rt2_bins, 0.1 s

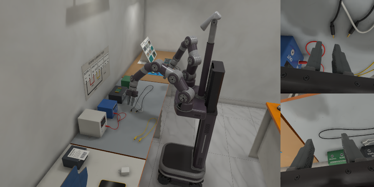R 291 -347 960, 43 0 -90, 0 100 0, 60. L 522 118 874, 7 36 -93, -98 18 0, 25. Base. Camera 72 1585 1869, 21 -84 -50, -97 -25 2

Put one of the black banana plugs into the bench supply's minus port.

0 128 128 128 128 128 128 92 127 126 124 128 129 135 186 128 128 128
